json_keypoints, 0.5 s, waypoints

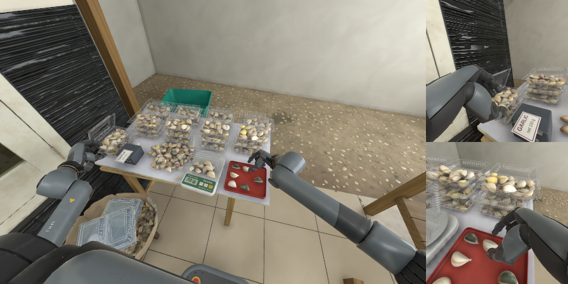R 600 -31 49, -10 52 -85, 99 3 -10, 17, tips 17 23 124, 26 70 125, 6 44 75, -13 40 67. L 424 613 146, 71 1 -71, -49 -71 -50, 32, tips 17 -22 124, 26 -70 125, 6 -71 125, -15 -71 121. Base. Head 16 46. Camera 128 22 660, 67 19 -72, 28 -96 0
{"right": {"points": [611.8, -92.7, 150.5, 581.5, -31.2, 50.3, 618.5, -30.0, 46.7], "thumb": [16.9, 22.9, 123.6], "index": [25.6, 69.7, 125.3], "middle": [5.6, 43.5, 74.7], "ring": [-13.1, 40.1, 66.6]}, "left": {"points": [339.4, 611.8, 230.9, 411.6, 594.8, 133.0, 437.0, 631.8, 159.1], "thumb": [17.0, -22.3, 123.8], "index": [25.7, -70.4, 124.7], "middle": [5.6, -71.0, 124.5], "ring": [-14.8, -71.4, 120.9]}, "base": [0.0, 0.0, 0.000], "head": [0.279, 0.801]}

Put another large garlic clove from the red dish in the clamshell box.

{"right": {"points": [603.2, -82.6, 117.2, 577.1, -18.9, 17.1, 613.8, -21.0, 13.1], "thumb": [17.0, 22.4, 123.6], "index": [25.4, 70.0, 125.3], "middle": [5.6, 43.5, 74.4], "ring": [-13.2, 40.7, 66.1]}, "left": {"points": [339.3, 611.9, 230.9, 411.5, 594.9, 133.0, 436.9, 631.9, 159.1], "thumb": [17.0, -21.6, 123.8], "index": [25.8, -70.6, 125.2], "middle": [5.6, -71.5, 124.5], "ring": [-15.2, -71.8, 120.9]}, "head": [0.277, 0.801]}
